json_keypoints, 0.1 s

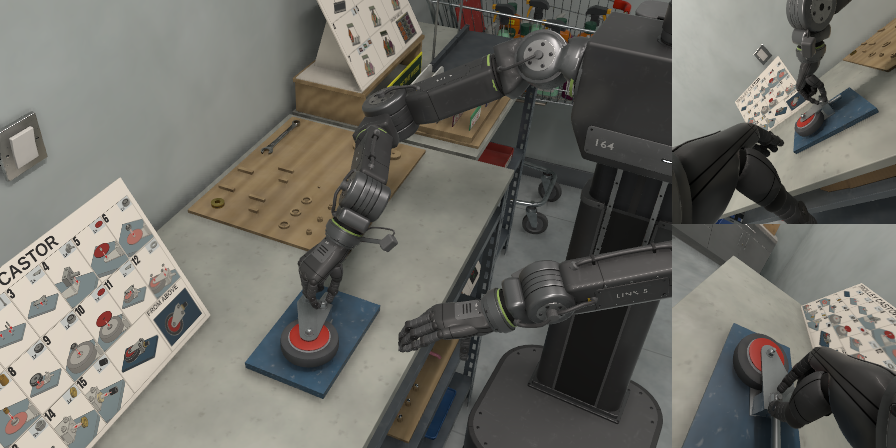R 553 -395 71, 0 0 -100, 92 -39 0, 6, tips 13 26 104, 13 52 105, 6 38 58, -9 34 52, -18 34 46. L 588 -168 117, 12 -27 -96, -41 87 -29, 81, tips 13 10 103, 18 -89 104, 3 -90 105, -11 -90 102, -24 -88 86. Base. Camera 1316 100 938, -68 -41 -61, -52 85 0
{"right": {"points": [553.6, -394.8, 191.1, 541.2, -390.0, 71.1, 565.2, -400.0, 71.1], "thumb": [13.1, 26.3, 104.3], "index": [12.9, 51.8, 105.1], "middle": [5.7, 37.9, 57.8], "ring": [-8.5, 34.3, 51.5], "little": [-18.3, 34.1, 46.5]}, "left": {"points": [573.7, -135.9, 231.4, 568.1, -124.2, 102.0, 608.9, -211.3, 131.4], "thumb": [12.6, 10.4, 103.3], "index": [17.7, -89.1, 104.2], "middle": [3.3, -89.6, 105.2], "ring": [-10.5, -90.1, 102.1], "little": [-23.7, -87.9, 85.7]}, "base": [0.0, 0.0, 0.000]}

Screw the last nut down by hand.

{"right": {"points": [553.7, -394.8, 191.2, 540.0, -389.4, 71.3, 566.6, -400.6, 71.2], "thumb": [8.5, 25.2, 104.4], "index": [17.9, 54.4, 105.2], "middle": [5.7, 37.9, 57.3], "ring": [-8.6, 34.3, 51.6], "little": [-17.9, 34.1, 45.8]}, "left": {"points": [573.8, -135.9, 231.3, 568.1, -124.2, 101.9, 608.9, -211.3, 131.3]}}
